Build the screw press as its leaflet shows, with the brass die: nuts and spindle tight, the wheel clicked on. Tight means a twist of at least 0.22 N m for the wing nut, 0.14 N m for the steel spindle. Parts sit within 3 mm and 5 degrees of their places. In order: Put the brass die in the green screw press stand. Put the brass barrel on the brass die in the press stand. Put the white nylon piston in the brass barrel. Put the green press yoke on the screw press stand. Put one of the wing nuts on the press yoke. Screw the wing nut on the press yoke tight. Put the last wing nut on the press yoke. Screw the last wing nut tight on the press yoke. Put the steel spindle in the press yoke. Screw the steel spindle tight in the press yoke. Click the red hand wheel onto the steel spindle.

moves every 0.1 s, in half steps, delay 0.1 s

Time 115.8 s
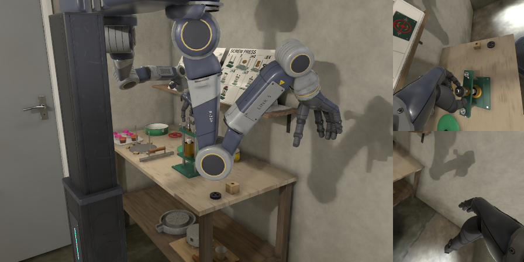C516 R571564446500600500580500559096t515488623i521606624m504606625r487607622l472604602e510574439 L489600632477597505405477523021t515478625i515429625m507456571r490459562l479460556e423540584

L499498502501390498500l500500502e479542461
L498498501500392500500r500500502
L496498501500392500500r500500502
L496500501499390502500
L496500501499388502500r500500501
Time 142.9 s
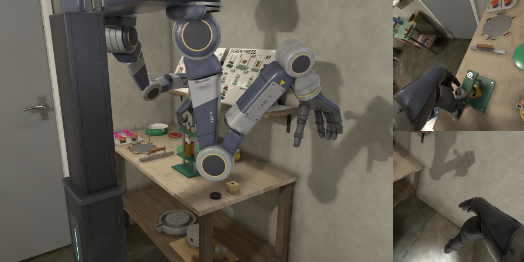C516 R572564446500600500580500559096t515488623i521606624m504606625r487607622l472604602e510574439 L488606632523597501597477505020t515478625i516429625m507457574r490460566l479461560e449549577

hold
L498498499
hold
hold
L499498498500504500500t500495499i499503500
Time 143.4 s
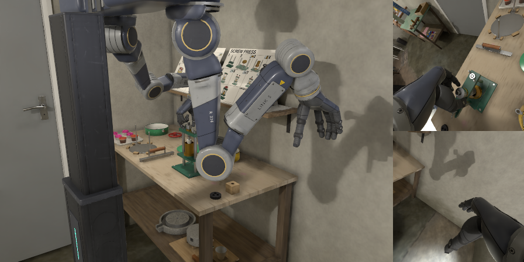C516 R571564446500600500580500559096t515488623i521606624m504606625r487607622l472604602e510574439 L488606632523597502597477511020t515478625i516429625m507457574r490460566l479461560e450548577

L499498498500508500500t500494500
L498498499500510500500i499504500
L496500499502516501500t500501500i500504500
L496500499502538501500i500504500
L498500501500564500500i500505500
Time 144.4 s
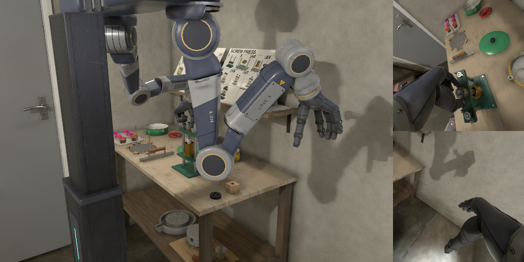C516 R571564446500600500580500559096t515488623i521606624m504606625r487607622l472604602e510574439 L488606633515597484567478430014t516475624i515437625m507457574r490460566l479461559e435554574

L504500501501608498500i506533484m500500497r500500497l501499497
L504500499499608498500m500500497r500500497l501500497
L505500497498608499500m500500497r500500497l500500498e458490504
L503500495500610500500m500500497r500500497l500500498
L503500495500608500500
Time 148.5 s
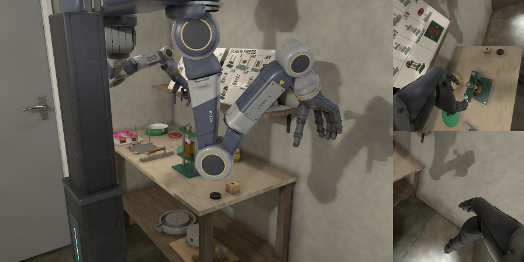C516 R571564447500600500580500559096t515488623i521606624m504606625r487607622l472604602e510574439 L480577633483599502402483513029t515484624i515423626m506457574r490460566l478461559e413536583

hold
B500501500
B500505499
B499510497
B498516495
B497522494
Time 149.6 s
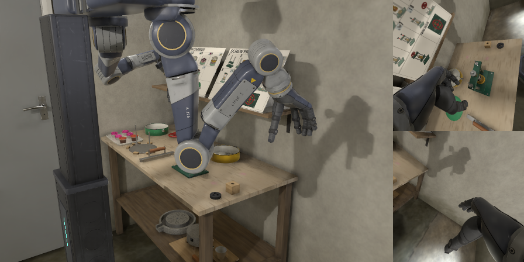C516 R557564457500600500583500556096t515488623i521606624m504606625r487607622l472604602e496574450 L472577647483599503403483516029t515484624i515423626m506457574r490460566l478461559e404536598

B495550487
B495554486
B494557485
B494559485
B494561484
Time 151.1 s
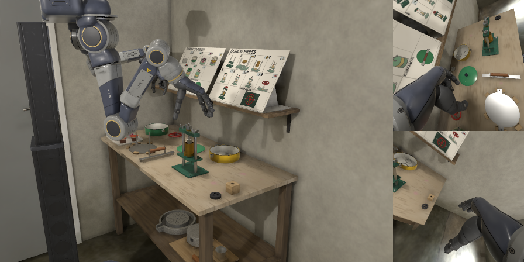C516 R492564517500600500591500540096t515488623i521606624m504606625r487607622l472604602e432574520 L443577719484599506407483534029t515484624i515423626m506457574r490460566l478461559e368536682

B495551487
B495548487
B495543488
B496538490
B497534492
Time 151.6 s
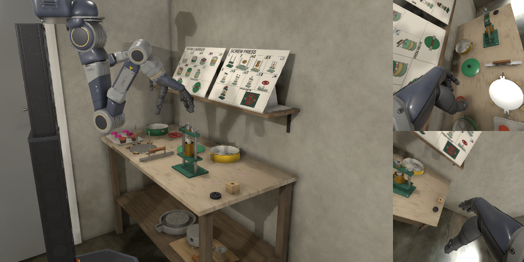C516 R476564535500600500593500536096t515488623i521606624m504606625r487607622l472604602e416574542 L438578739485599506409483538029t515484624i515423626m506457574r490460566l478461559e360536707

B497529493
B497523494
B498517495
B499512496
B499506498
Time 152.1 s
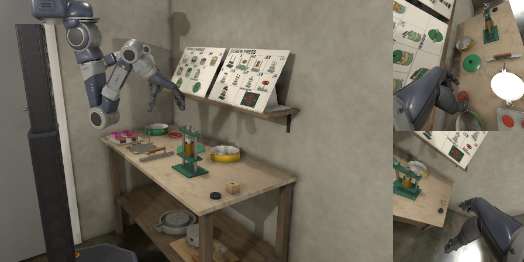C516 R469564544500600500594500534096t515488623i521606624m504606625r487607622l472604602e408574554 L435578749485599507410483540029t515484624i515423626m506457574r490460566l478461559e357536720

hold
hold
hold
hold
hold
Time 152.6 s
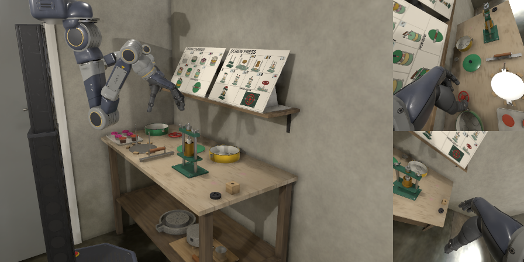C516 R469564544500600500594500533096t515488623i521606624m504606625r487607622l472604602e408574555 L436577749485599507410483540029t515484624i515423626m506457574r490460566l478461559e356536721

hold
R499504498 L499504498
R499514496e500514500 L499512496e502514501
R499524496e504526499 L499522496e502524501
R499532498e504536499 L499530498e501534502
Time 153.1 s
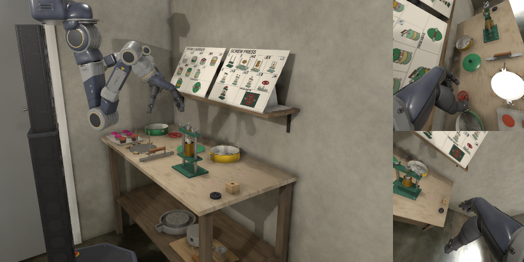C516 R469567544500600500594500534096t515488623i521606624m504606625r487607622l472604602e407575555 L435580749485599507410483540029t515484624i515423626m506457574r490460566l478461559e356537721

R499540498e500540500 L499536498e502538501
R499548498e493542502 L499546498e502544499
R498548499e491542504 L499548498e502544499
R496546499e493542502 L499544498e502542499
R499542498e498542499 L498540499e502540501
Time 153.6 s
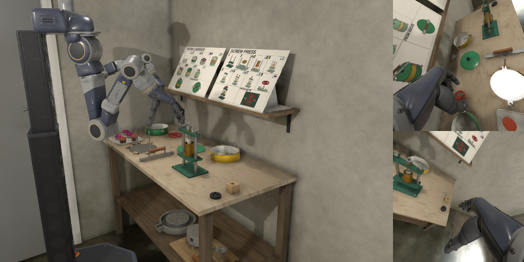C516 R469579544500600500594500534096t515488623i521606624m504606625r487607622l472604602e406586555 L435592749485599507410483540029t515484624i515423626m506457574r490460566l478461559e356548721

R499540496e502540499 L498538499e502540501
R499540498e502540501 L499538498e502540501
R499540498e500540500 L499540498e502542501
R499538498e502540499 L499538498e502540501
R499540498e500540500 L499538498e502540501
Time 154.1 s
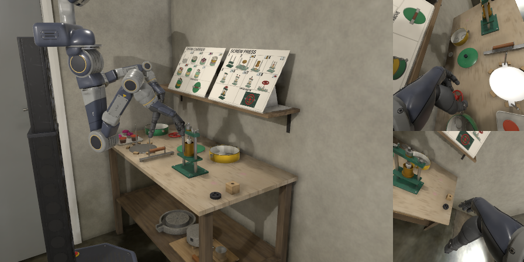C516 R469590544500600500594500533096t515488623i521606624m504606625r487607622l472604602e405598555 L435604750485599507410483540029t515484624i515423626m506457574r490460566l478461559e357560721

R499540498e500540500 L497538497e502540501
R499538498e504540499 L499536498e502538501
R499538498e502540499 L499536498e502540501
R499538498e502540499 L499536498e502538501
R499538498e502540501 L499538498e502538501
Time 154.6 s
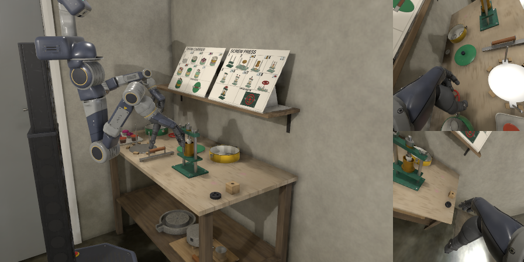C516 R469601544500600500594500534096t515488623i521606624m504606625r487607622l472604602e406609555 L435614749485599507410483540029t515484624i515423626m506457574r490460566l478461559e357571721

R499538498e502540501 L499538498e502538501
R499540498e500540500 L499538498e502540501
R499542498e500540500 L499540498e502540501
R499540498e500540500 L499540498e502540501
R498538499e502540501 L498536499e502538501
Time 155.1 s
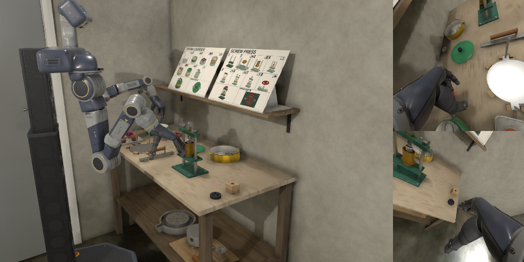C516 R469613544500600500594500533096t515488623i521606624m504606625r487607622l472604602e406620555 L435626749485599507410483540029t515484624i515423626m506457574r490460566l478461559e356582721

R498538499e502540501 L498536499e502540501
R499540498e502540501 L499538498e502540501
R499536498e507540498 L499534498e501538502
R499526498e516538496 L499524498e501534504
R499516498e513524497 L499514498e501522502
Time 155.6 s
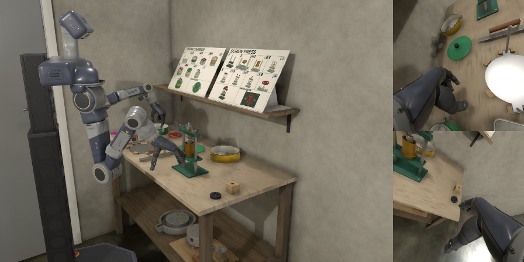C516 R469623544500600500594500534096t515488623i521606624m504606625r487607622l472604602e406631555 L435636750485599507410483540029t515484624i515423626m506457574r490460566l478461559e356593721

Re504510499 L499506498
hold
hold
hold
L508502508501488498500
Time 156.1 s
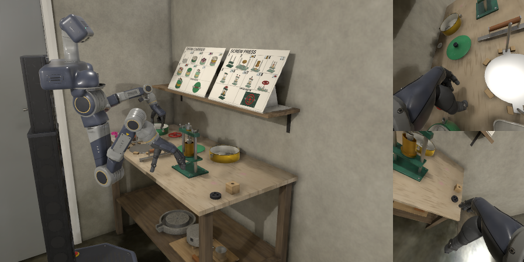C516 R469624544500600500594500533096t515488623i521606624m504606625r487607622l472604602e408634555 L435637749485599507410483540029t515484624i515423626m506457574r490460566l478461559e356596721

L519504522499472496500
L529508532497458495500
L537510541498448493500
L540510545500442492500
L543510548502440492500e519500499
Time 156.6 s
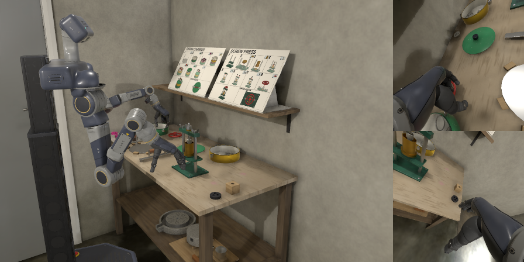C516 R469624544500600500594500534096t515488623i521606624m504606625r487607622l472604602e408634555 L443640758488599500401488507029t515484624i515423626m506457574r490460566l478461559e359597721

L543510550504438491500e522496502
L543510550504436491500
L541514548504436491500
L544516546506438493500
L541522542506444493500
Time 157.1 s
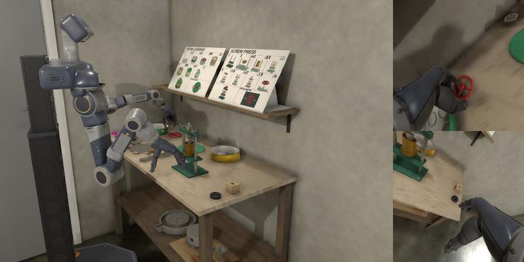C516 R469624544500600500594500534096t515488623i521606624m504606625r487607622l472604602e407634555 L455644771496600497414495450029t515484624i515423626m506457574r490460566l478461559e367597720

L534528536508450494500
L521532524505468497500
L508530508502486499500
L501516502502494499500
L498504499
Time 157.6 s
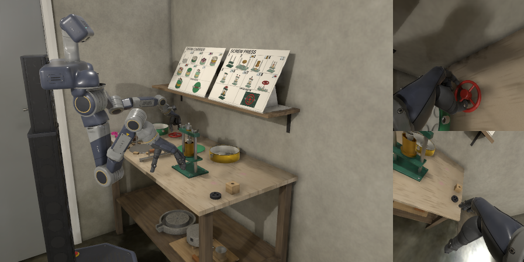C516 R469624544500600500594500534096t515488623i521606624m504606625r487607622l472604602e407634555 L462652778500600499433499425029t515484624i515423626m506457574r490460566l478461559e377597719

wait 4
L501498498
hold
hold
hold
L498506499t499495500i500506500
L498516501
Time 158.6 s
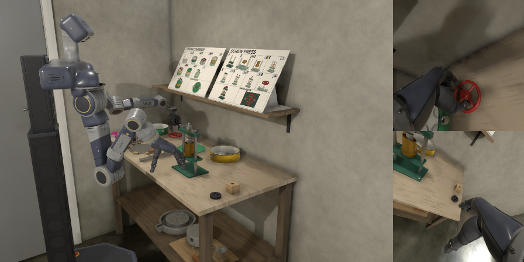C516 R469624544500600500594500534096t515488623i521606624m504606625r487607622l472604602e407634555 L462652778500600500434500425029t515484624i515423626m506457574r490460566l478461559e377597718

L499522502500502500500t500495500i500506500
L500522500t500496500i500506500
L499516498t500496500i500506500
L499508498t500496500i500506500
Lt500495500i500507500
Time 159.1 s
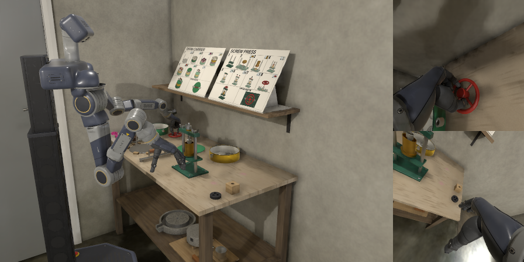C516 R469624544500600500594500534096t515488623i521606624m504606625r487607622l472604602e407634555 L462657779500600500433500426018t515477625i515431626m506457574r490460566l478461559e379598717

Lt500500499i500507500
L498498499t500499500i500503500
Lt500492498i501508497m500500499r500500499
Lt501484497i502512496m500500497r500500497l501499498
Lt502480495i503516494
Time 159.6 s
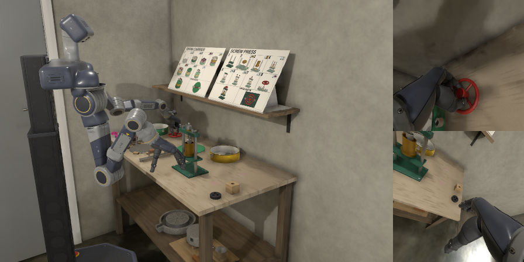C516 R469624544500600500594500533096t515488623i521606624m504606625r487607622l472604602e407634555 L462658779500600500433500426014t515476625i515437626m506457574r490460566l478461559e379598717

Lm500500497r500500497l501499497
Lt502481495i503517494m500500497r500500497
L499494498m500500497r500500497l500500498
L500476494m500500497r500500497l500500498e492492508
L500456485500502500500e484488512
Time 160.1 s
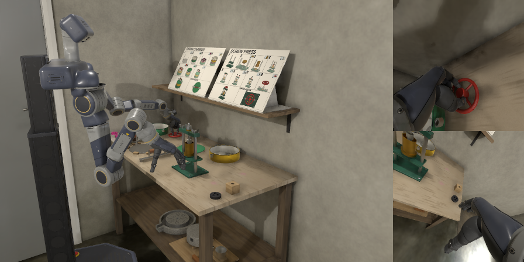C516 R469624544500600500594500534096t515488623i521606624m504606625r487607622l472604602e407634555 L462658779500600500433500426012t515474624i516437625m506456569r490460561l479460555e379598717

L505440464500506500500m500500497r500499497l500499498
L512434439501510498500
L514438421500512500500m500500497r500499498l500499498
L514444413499514502500
L516448407500514500500t503481495m500499498r499499498l500499498e489500501
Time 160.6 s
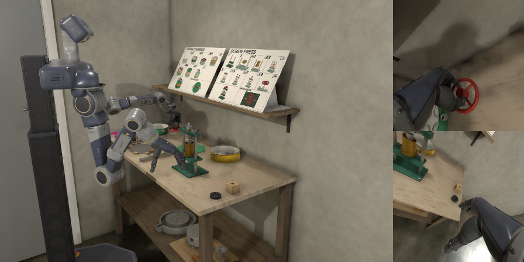C516 R469624544500600500594500533096t515488623i521606624m504606625r487607622l472604602e408634555 L464643767500600500428500430012t515474624i516437625m506456565r490459558l479459553e373598719

L516452405500514500500e495498503
L516454405498514501500e504496501
L516454405498514501500e510494501
L518452406500516500500e516492502
L519454404500516500500e520492501
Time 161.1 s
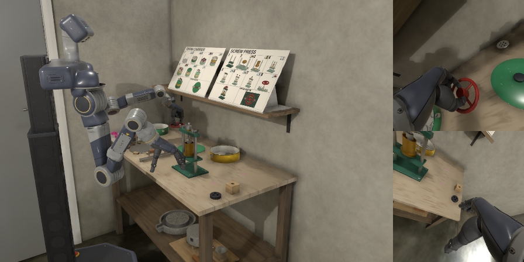C516 R469624544500600500594500533096t515488623i521606624m504606625r487607622l472604602e408634555 L469630742500600500420500440013t515474624i516437626m506455563r490458556l478458551e371598719

L517456403498516499500e527488501
L516456405498514501500
L516456407499514502500
L516456405500516500500
L516456405498516499500e544478497
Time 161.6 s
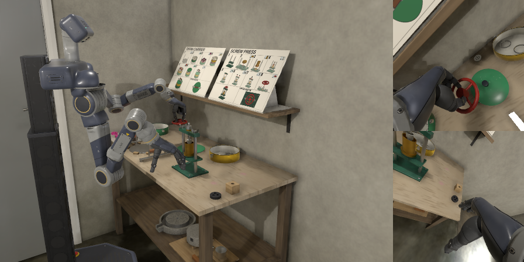C516 R469624544500600500594500534096t515488623i521606624m504606625r487607622l472604602e408634555 L474618716500600500412500452013t515474624i516437626m506455563r490458556l478458551e379595719

L516458405500514500500e549474496
L516458405500514500500e554474491
L517458403498516499500e555474485
L515460403500516500500e559474480
L515460403500514500500e562472475
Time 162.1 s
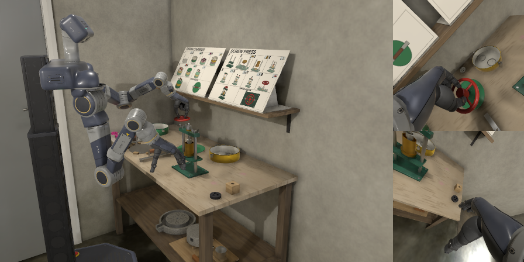C516 R469624544500600500594500533096t515488623i521606624m504606625r487607622l472604602e408634555 L479607690500600500406500466013t515474624i516437626m506455563r490458556l478458551e392589717

L514462405500514500500e561470472
L516462405500514500500e560470468
R498500499 L517464403498514499500e562470460
L515466403498516499500e559470455
L515468403500516500500e556472452
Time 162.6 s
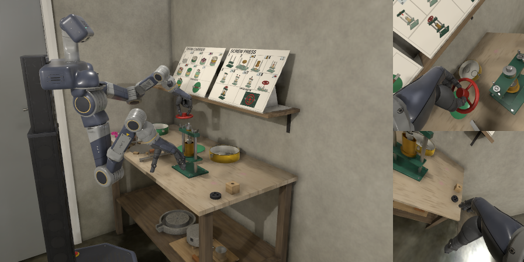C516 R469624544500600500594500533096t515488623i521606624m504606625r487607622l472604602e408634555 L483596663500600500402500479013t515474624i516437626m506455563r490458556l478458551e409580708

L515470403500514500500e555472446
L514478406500514500500e547478448
L513488417500512500500e537482452
L509502442498508499500
L503512466499506498500
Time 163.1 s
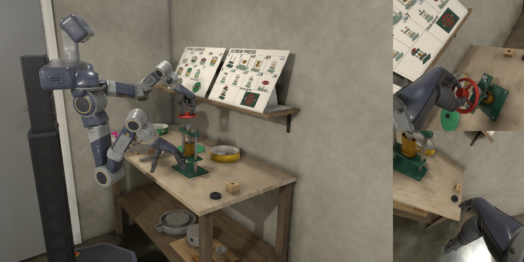C516 R469624544500600500594500533096t515488623i521606624m504606625r487607622l472604602e408634555 L488590637499600500400500492013t515474624i516437626m506455563r490458556l478458551e423573694

L500510485
hold
hold
hold
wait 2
L495498503
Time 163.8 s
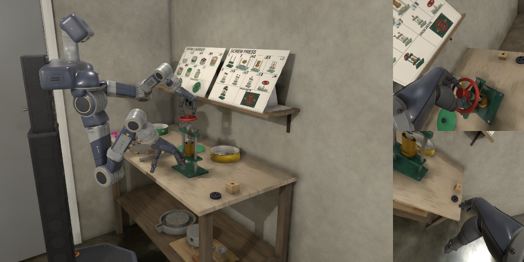C516 R469625544500600500594500534096t515488623i521606624m504606625r487607622l472604602e407634555 L489592632500600500400500495013t515474624i516437626m506455563r490458556l478458551e424574692

hold
Lt504481495m500500499r500499500
L498500501
hold
hold
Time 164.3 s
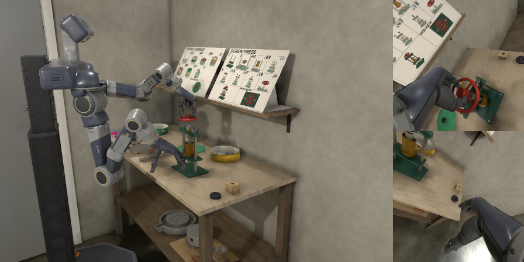C516 R469625544500600500594500533096t515488623i521606624m504606625r487607622l472604602e407634555 L488592632500600500400500495013t518474625i516437626m506455562r490458556l478458551e424574692

L501500498501500502500
L503504497503500503500t500481494
L503506497
L500506500
L498508501
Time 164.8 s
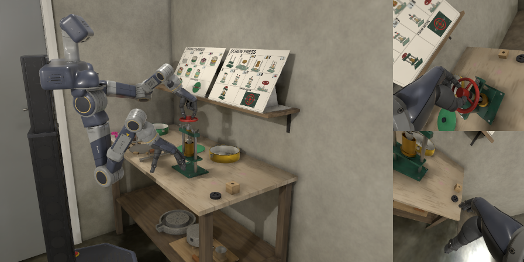C516 R469625544500600500594500533096t515488623i521606624m504606625r487607622l472604602e407634555 L489594632499600501400499495012t518474624i516437626m506455562r490457556l478458551e425574691

L496512501
L496516499
L498518499
L498518501
L498514501t500482495
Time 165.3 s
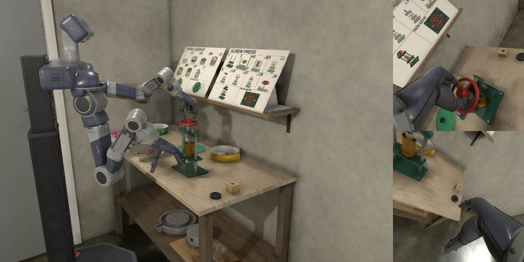C516 R469625544500600500594500534096t515488623i521606624m504606625r487607622l472604602e407634555 L489598632499600501400499495012t517474624i516437626m506455562r490457556l478458551e424577691

L498508501
hold
hold
L498502499
L498498501
L498496501
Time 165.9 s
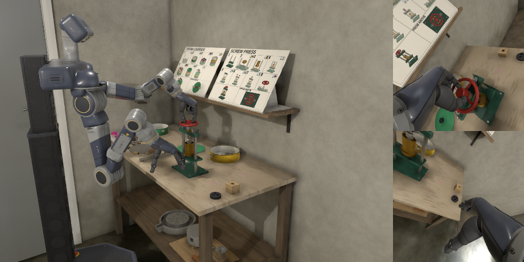C516 R469625544500600500594500533096t515488623i521606624m504606625r487607622l472604602e407634555 L489599632499600501400499495012t517474624i516437625m506455562r490457556l478458551e424578691

L498494501
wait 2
L498498499t500491498i501509498
Lt500499500i500501500
L496494501t500501500i500498500
L498488501t500503500i500497500
L498474499t500504500i500497500
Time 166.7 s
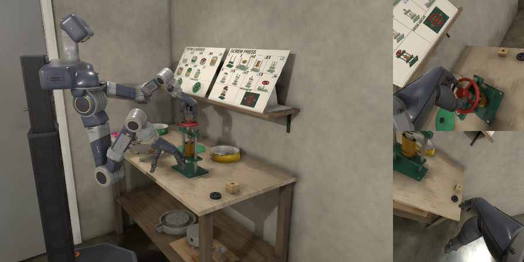C516 R469624544500600500594500533096t515488623i521606624m504606625r487607622l472604602e407634555 L489598632499600501400499495015t517475625i516435626m506455562r490457556l478458551e424577691

L497462497t500507500i500491500m500501503r500501502l500501501e510472494
L497452487t499510500i500487500m500501507r500503503l501503503e513466489
L499446471t498507500m500502507r500502506l501502506e522460471
L502456443m500501507r500501504l501502505e526464455
L502472420i499499500m500500505r500500503l500500502
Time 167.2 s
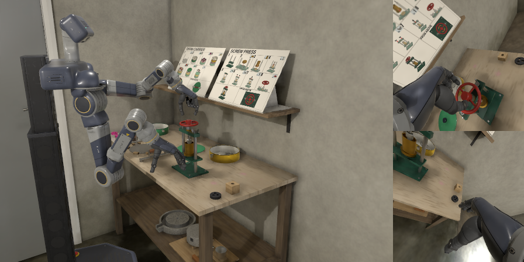C516 R469624544500600500594500534096t515488623i521606624m504606625r487607622l472604602e408635555 L490588629499600501400499495031t516485625i516422626m506457568r490460559l479460554e427570688

L503484410m500499504r500500502l500500502
L502490412r500500502l500500502
L502492420r500500502
L502494430r500500502l500500502
L501494449r500500502e508484454
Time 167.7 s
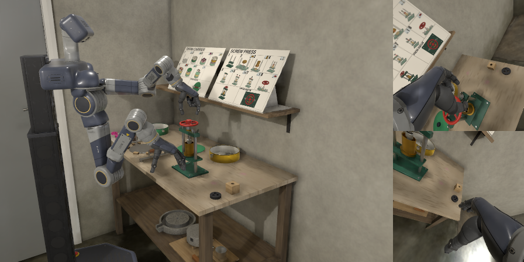C516 R469625544500600500594500533096t515488623i521606624m504606625r487607622l472604602e407634555 L491583606499600502400499495032t515486625i515421626m506456574r490460564l478461558e434564668

L498496467e505484472
L498498485e502492486
Ll501500500e500498494
hold
hold
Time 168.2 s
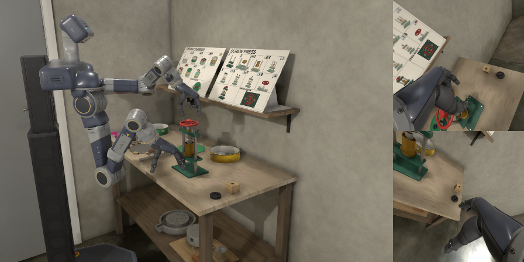C516 R469624544500600500594500533096t515488623i521606624m504606625r487607622l472604602e408634555 L491582597499600502400499495032t515486625i515421626m506456574r490460566l478461559e435561661

hold
hold
hold
L498498501
hold
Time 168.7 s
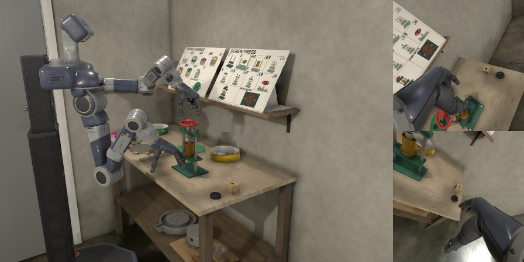C516 R469625544500600500594500534096t515488623i521606624m504606625r487607622l472604602e407634555 L491582597499600501400499495032t515486625i515421626m506456574r490460566l479461559e435561661

hold
hold
hold
hold
hold
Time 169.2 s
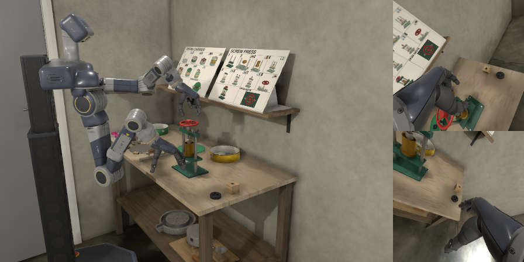C516 R469625544500600500594500534096t515488623i521606624m504606625r487607622l472604602e407634555 L491582597499600501400499495032t515486625i515421626m506456574r490460566l479461559e435561661

done
